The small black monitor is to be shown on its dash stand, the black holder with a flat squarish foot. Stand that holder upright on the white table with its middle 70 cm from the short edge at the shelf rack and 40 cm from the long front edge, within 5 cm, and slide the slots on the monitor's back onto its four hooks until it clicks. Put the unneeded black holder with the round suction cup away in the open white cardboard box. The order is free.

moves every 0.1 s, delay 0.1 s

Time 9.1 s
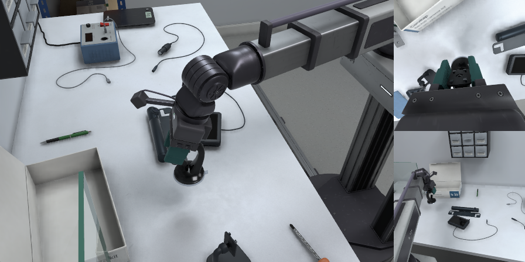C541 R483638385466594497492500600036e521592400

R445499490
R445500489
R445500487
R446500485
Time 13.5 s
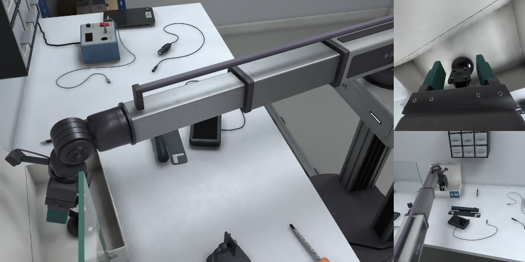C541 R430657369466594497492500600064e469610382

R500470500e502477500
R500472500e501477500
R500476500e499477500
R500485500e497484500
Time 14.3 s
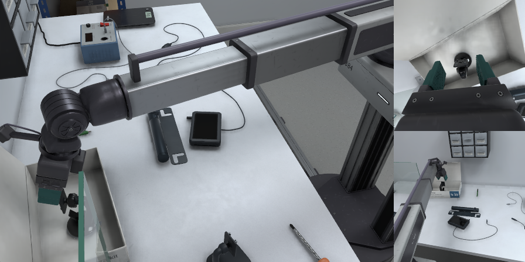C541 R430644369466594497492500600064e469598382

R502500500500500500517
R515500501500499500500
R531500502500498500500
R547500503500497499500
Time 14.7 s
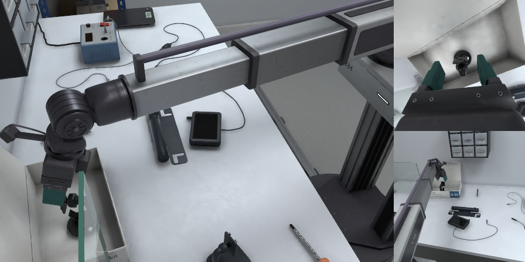C541 R436644369466594496491501600076e475598383

R558501503500496498500
R562501503501494498500
R563501502501493497500
R563503499501491495500
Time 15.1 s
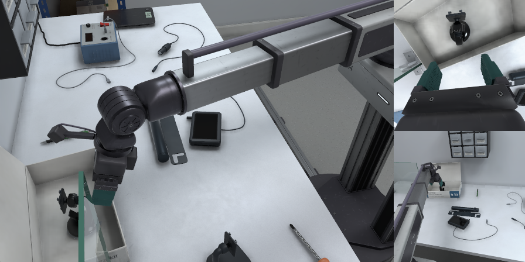C541 R461644371468595495483500599081e498598386

R564503496501490493500
R563504491502488491500
R561504485503487489500
R558504476504486488500
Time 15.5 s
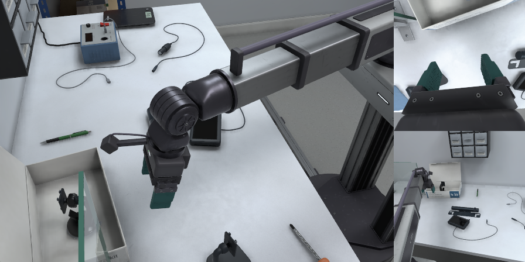C541 R487645367480598493467500595081e517598385

R556503469504486488500
R552502464505487490500
R548501462504488491500
R539501466503491492500
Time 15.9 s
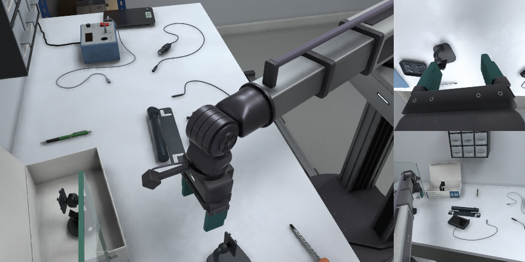C541 R509647354495600497450500587081e530598372

R527500474502494495500
R514500485502497497500
hold
hold
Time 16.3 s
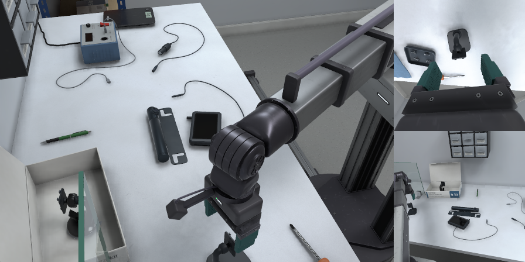C541 R517647347500600500446500584081e534598365

hold
R500502500
R500508500e500508501
R500516500e500516501
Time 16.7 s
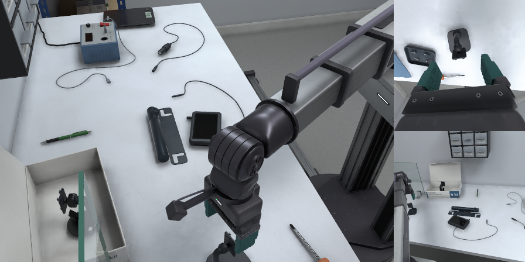C541 R517648347500600500446500584081e534599365

R500524499e500521500
R500529500e500523500
R500530500e500523501
R500529500e500523501
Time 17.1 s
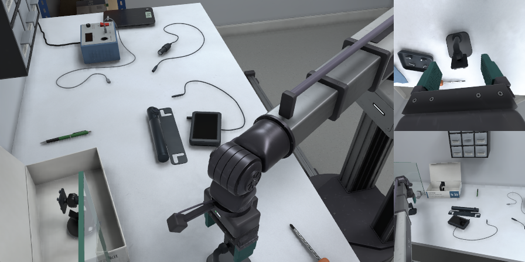C541 R517657347500600500446500584081e534609365

R500529500e500523500
R500525500e500523501
R500518500e500518500
hold
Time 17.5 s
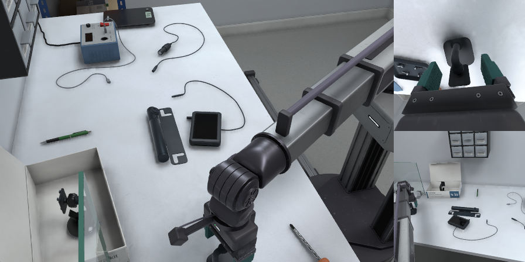C541 R517667347500600500446500584081e534618365

R500501500
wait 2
R501500500
R501500500500500500460
R501500500500500500460
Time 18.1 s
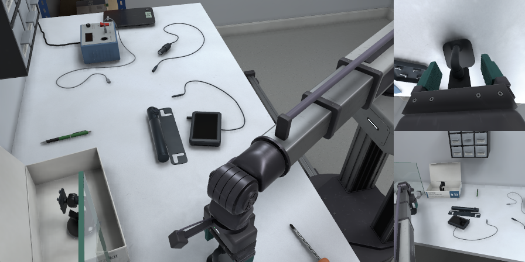C541 R517667347500600500446500584081e534618365

R500500500500500500460
hold
R500500500
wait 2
R500500500500500500460
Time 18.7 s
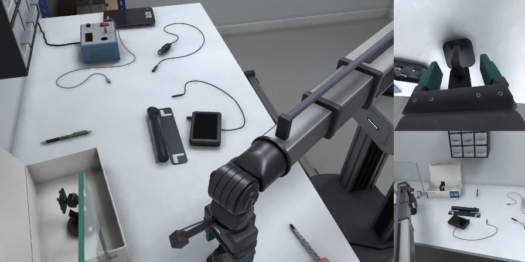C541 R517667347500600500446500584068e535618365

R500500500500500500460
R500500500500500500460
R500500500500500500460
R500500500500500500460
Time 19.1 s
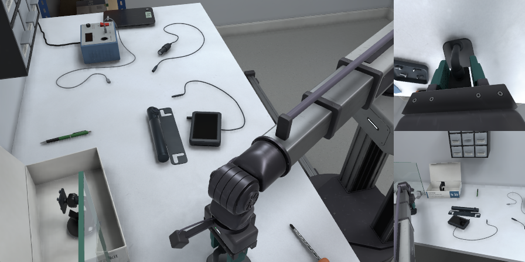C541 R517667347500600500446500584036e535618365

hold
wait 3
R500498500
R500491500e500491501
R500482500e500483501
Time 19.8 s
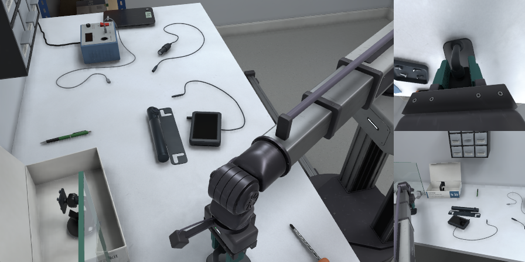C541 R517666347500600500446500584036e535617365

R500475500e500478501
R500473500e500476501
R500475500e500477501
R500480500e500481501
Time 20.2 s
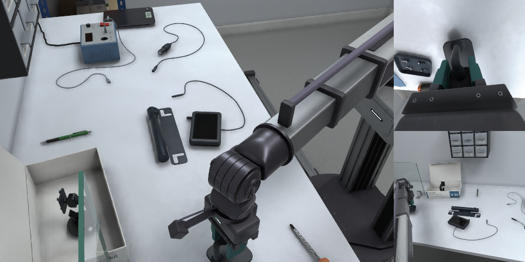C541 R517657347500600500446500584036e534607365

R500489500
hold
hold
hold
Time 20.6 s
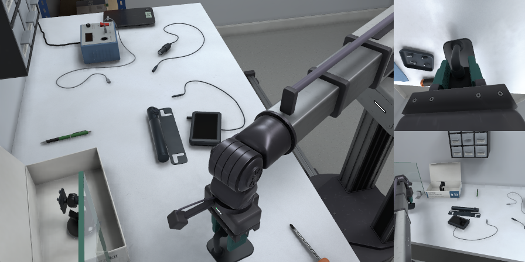C541 R517653347500600500446500584036e534604365

hold
R494500514500499500500
R487500530
R480500545499499500500
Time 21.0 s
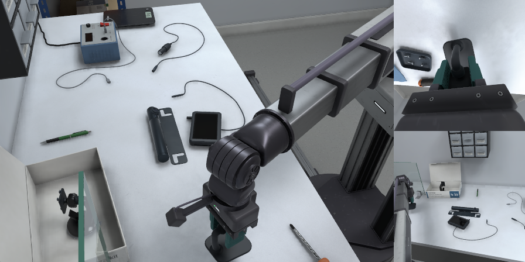C541 R514653353500600500445500583036e532604370

R476500553500498500500
R473500557500498500500
R473500559501498500500
R473500558501498500500
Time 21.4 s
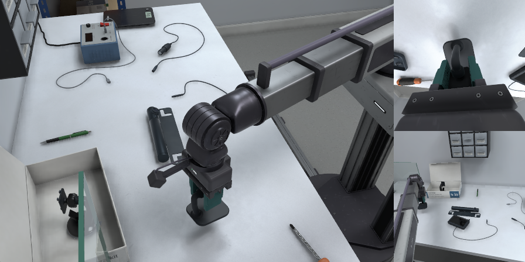C541 R504653375500600499443501582036e524604390

R473500559
R473500558500498501500
R473500559500498501500
R473500558501498500500
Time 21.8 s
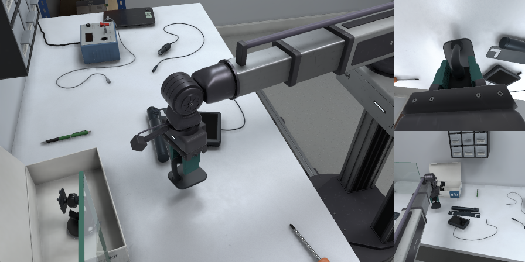C541 R492653400500600499440501580036e515604411

R473500558501498500500
R473500558501498500500
R473500559501498500500
R473500558501498500500
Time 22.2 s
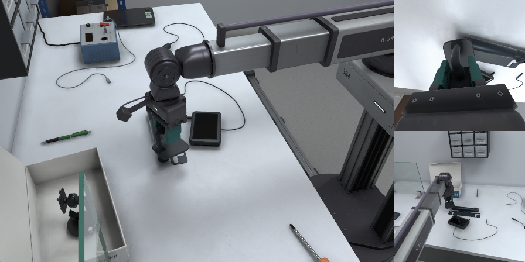C541 R481653424500600499438501578036e505604431

R473500558500498500500
R473500558500498501500
R472500559501498501500
R473500558501498500500
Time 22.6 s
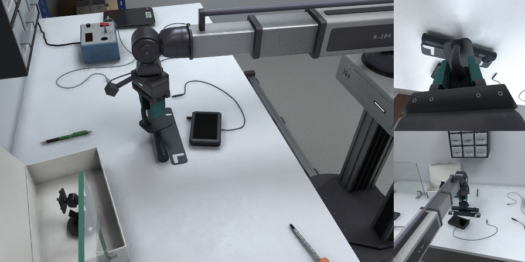C541 R470653448500600499435501576036e495604451

R472500558501498500500
R472500559500498500500
R473500559500498500500
R473500559501498500500
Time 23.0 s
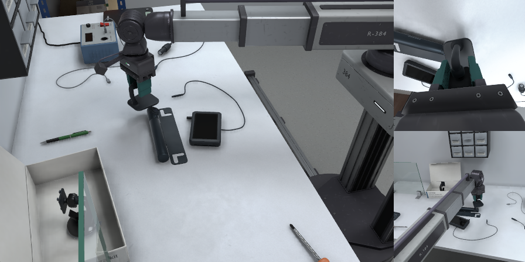C541 R458653472501600499433501574036e483604472

R473500556
R478500546501499501500
R484500534500499501500
R491500517500499500500
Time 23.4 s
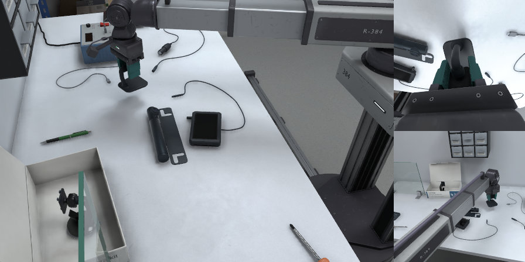C541 R449653492500600499432501573036e474604489

hold
R500500500
hold
R500500500
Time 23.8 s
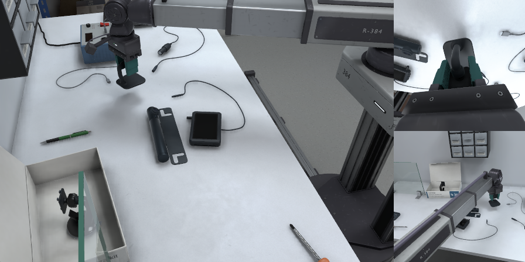C541 R449653493500600499431501573036e473604490

R499503500
R500509500e500510500
R500518500e501517500
R500524500e501522500
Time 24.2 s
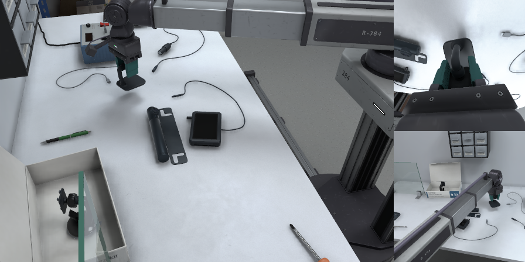C541 R448657493500600499431501573036e473608490

R500527500e500524500
R500525500e500523500
R500520500e500520500
Re500511500
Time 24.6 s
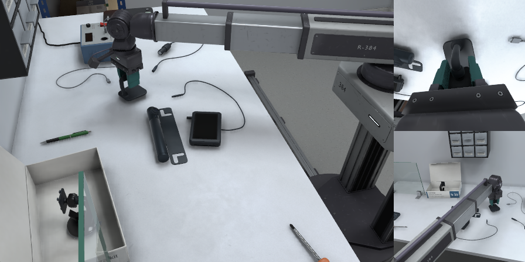C541 R448667493500600499431501573036e473618490

hold
R500500500
hold
hold
R500500500500500500540
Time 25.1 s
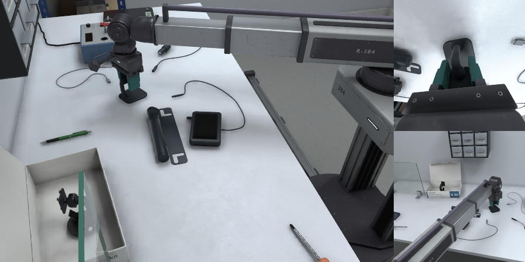C541 R448667493500600499431501573036e473618490

R500500500500500500540
R500500500500500500540
R500500500500500500540
R500500500500500500540
R500500500500500500536
hold
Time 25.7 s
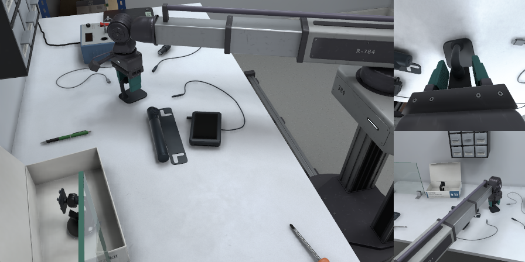C541 R448667493500600499431501573058e473618490

hold
hold
hold
hold
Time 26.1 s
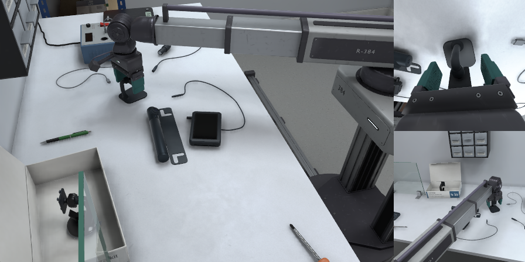C541 R448667493500600499431501573080e473618490

hold
R508500512500508500514
R518500524500517500500
R527500532500525500500
R533500534500530500500
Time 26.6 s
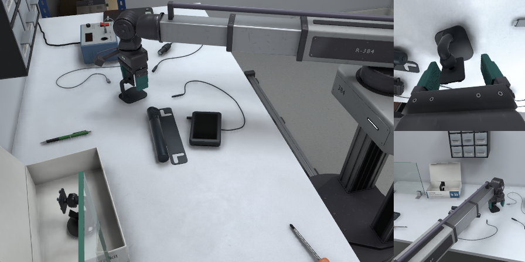C541 R455667502500600499448501586086e479618497

R537500530500533500500
R539500523501533500500
R539500514501533500500
R538500507500533500500
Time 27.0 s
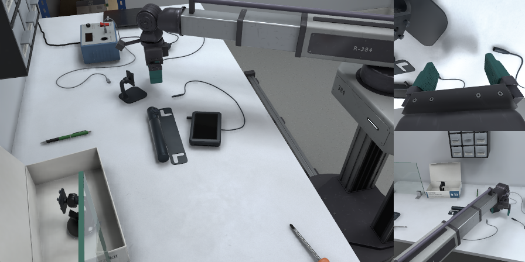C541 R471667512499600500494500600094e495618505

R537500498500533500500
R537500490500533499500
R536500481500533499500
R533500474500533500500
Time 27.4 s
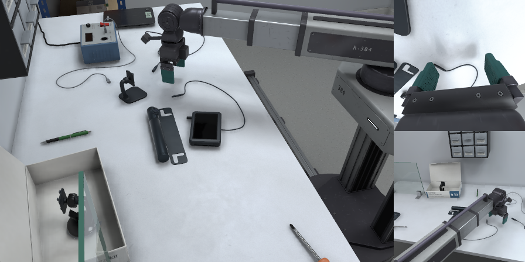C541 R486667508500600500541500591094e510618502

R530500467500533500500
R528500461500533500500
R526500453500533500500
R523500448500532500500
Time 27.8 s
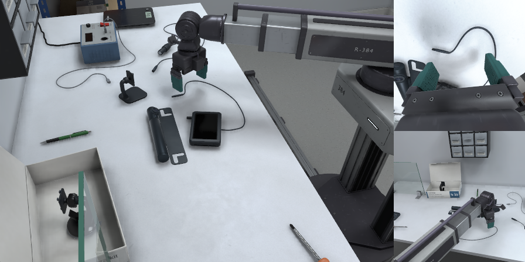C541 R498667492499600500579500561094e523618487

R519500442499532500500
R516500439499532500500
R512500437499531500500
R509500438500529500500
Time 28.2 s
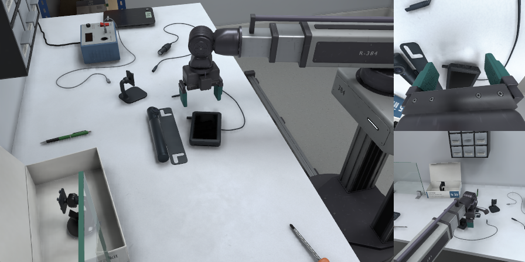C541 R505667467499600501598501519094e531618467

R505500448500524500500
R503500462499517500500
R501500479499509500500
hold
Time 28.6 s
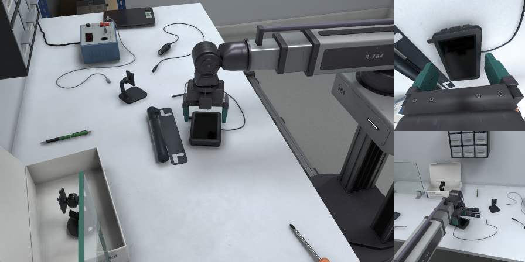C541 R507667451500600501600501493094e533618454

hold
R499500500
hold
hold
R501500500
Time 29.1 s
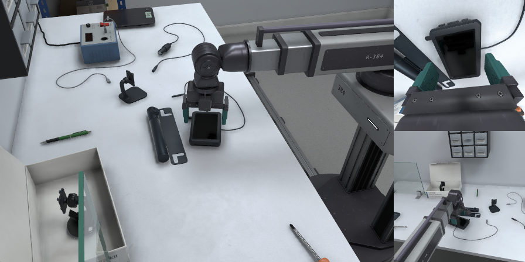C541 R507667450500600501600500493094e532618454

R501500500500499500500
R501500500
hold
hold
R500503500
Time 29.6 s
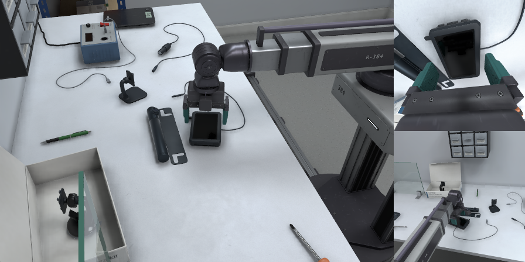C541 R508667450500600501600500494094e533618454

R500509500e500509500
R500517500e500517500
R500521500e500521500
R500519500e500519500
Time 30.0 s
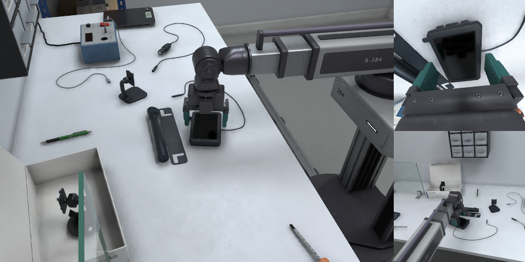C541 R508672450500600501600500494094e533624454

R500511500e500511500
hold
hold
R500499500500500500460
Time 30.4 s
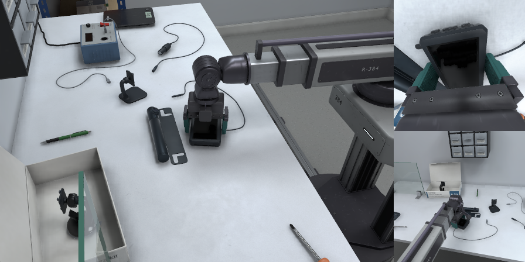C541 R508676450500600501600500494094e533627454

R500500500500500500460
R500500500500500500460
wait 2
R500500500500500500460
R500500500500500500490
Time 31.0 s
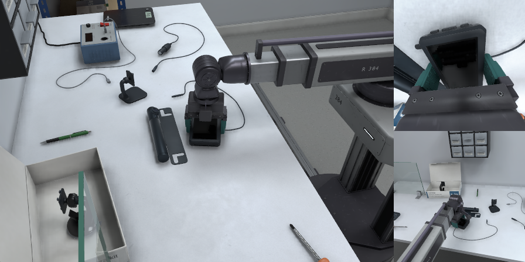C541 R508676450500600501600500494086e533627454

R500500500500500500490
R500500500500500500490
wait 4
R500499500
R500495500e500495500
R500488500e500488500
R500483500e500483500
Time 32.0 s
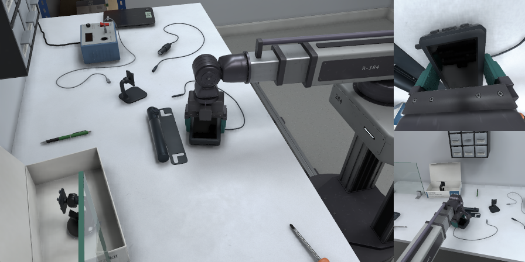C541 R508674450500600501600500494086e533625454

R500484500e500484500
R500491500
hold
hold
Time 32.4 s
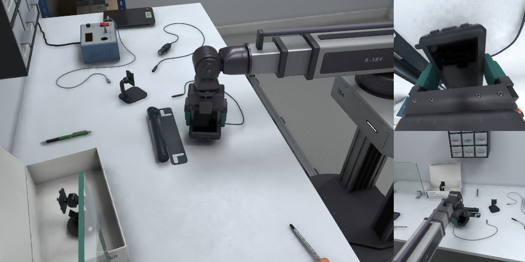C541 R508669450500600501600500494086e533621454

R496500510500497506500
R491499522500493512500
R485497532500490518500
R479494536499489521500
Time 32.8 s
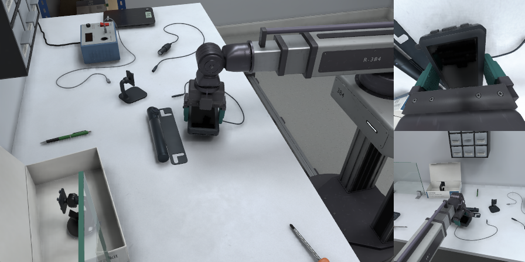C541 R504669458485599499599515502086e536621460

R474490537499488523500
R470486535498487524500
R468483531496487524500
R467480528495488524500
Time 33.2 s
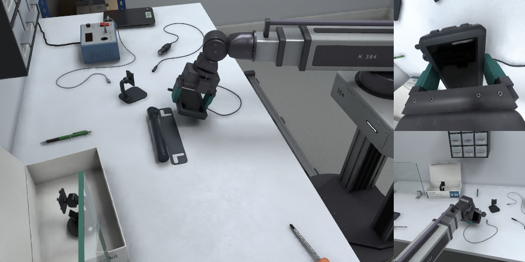C541 R492664472455589490587546518086e539621475

R466477526494488524500
R466474524493488524500
R465471522492488524500
R466468520491488523500
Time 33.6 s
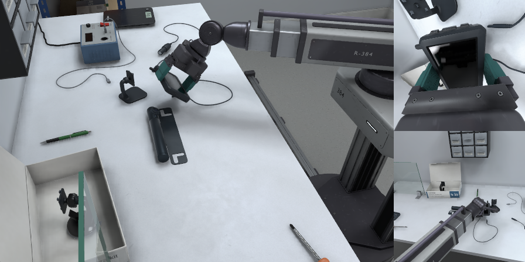C541 R478654482432568472563573525086e535621490

R467466519490488523500
R467464518489488523500
R469461517487488522500
R471460517486489521500
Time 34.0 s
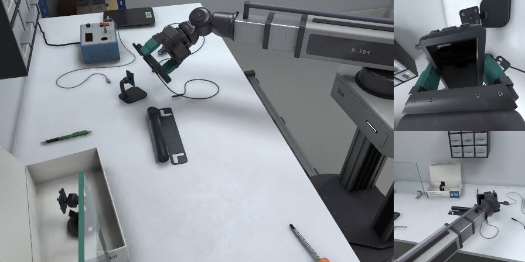C541 R465640489422539451533592521086e526621505

R472458519485489521500
R475459518485489520500
R480465516487490517500
R486473512490493513500
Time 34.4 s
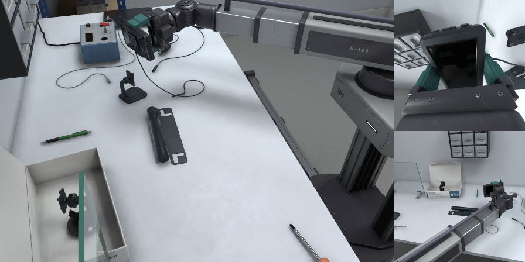C541 R455625496425508434506600505086e514621518

R493484506494496507500
hold
R500498501
hold
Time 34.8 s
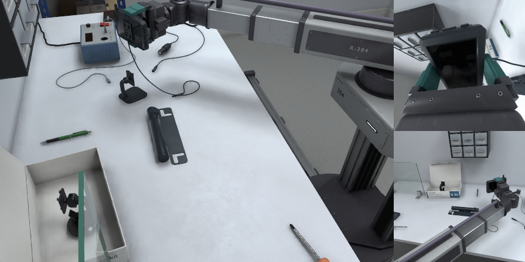C541 R453621497427500432500600500086e511621521

hold
R500501500
R500506500e501507499
R500513500e501514499
R500520500e501520499
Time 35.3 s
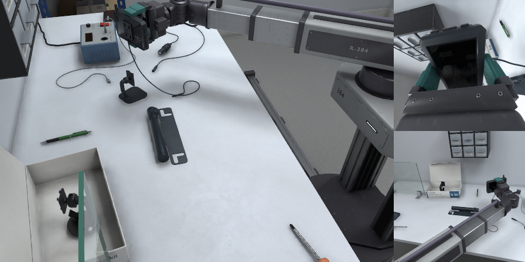C541 R453622498427500432500600500086e511623521

R500524500e501522499
R500529500e501523499
R500529500e501523499
R500526500e501523499
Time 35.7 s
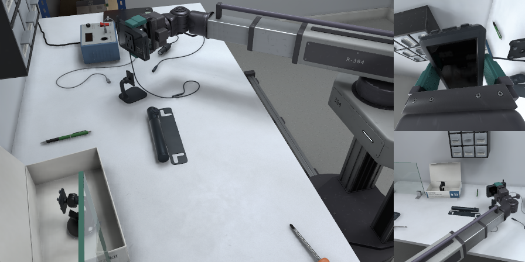C541 R453632498427501432501600501086e511633521

R500526500e501523499
R500526500e501523499
R500525500e501523499
R500525500e501523499
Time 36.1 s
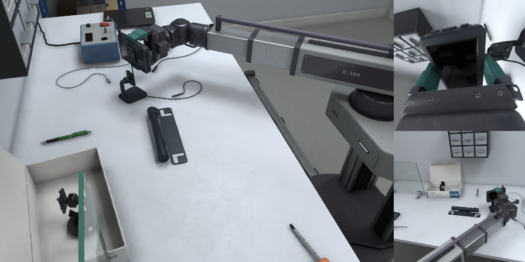C541 R453643498427502432501600501086e511643521

R501526500e501523499
R501526500e501523499
R500525500e501523500
R500523500e500523500
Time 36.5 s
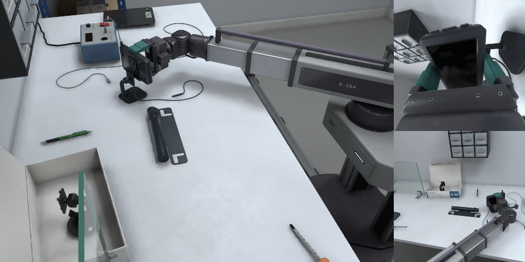C541 R453653498427502432501600501086e511653521

R500518500e500521500
R500510500e500513499
Re500504500
hold
